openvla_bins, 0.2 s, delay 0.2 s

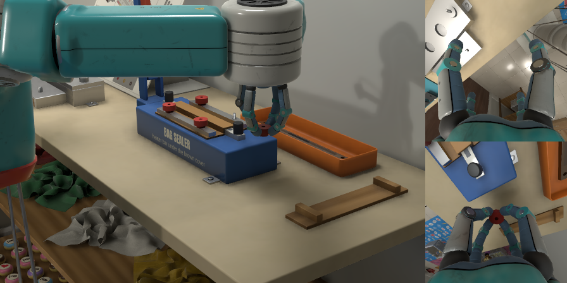R 83 -25 1163, 1 94 35, 79 21 -58, 21, tips 0 -17 123, 18 0 123, 0 17 123, -16 0 123. L -416 -234 1508, 2 94 35, 63 26 -73, 126, tips 0 73 123, 73 0 123, 0 -73 123, -73 0 123. Camera 495, -2 -94 -35

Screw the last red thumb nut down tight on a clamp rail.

119 117 155 127 45 99 12 128 128 128 128 128 128 128 128 128 128 128 128 128 128 128 128 128 128 255 128 128 128 128 128 128 128 128 128 128 128 128
